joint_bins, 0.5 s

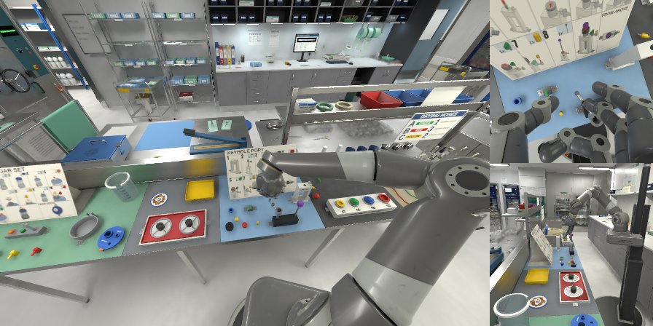R joints 45 53 91 127 -101 78 152, 517 167 202, 33 -1 -94, 0 -100 1, 40, tips 0 -33 176, 30 42 178, 0 31 178, -30 -25 119. Torso joints 863. Base. Camera 21 175 838, 71 15 -68, 21 -98 0

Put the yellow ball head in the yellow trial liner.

68 137 102 136 106 125 178 67 128 128 128 128 128 128 128 128 128 128 128 128 128 128 128 128
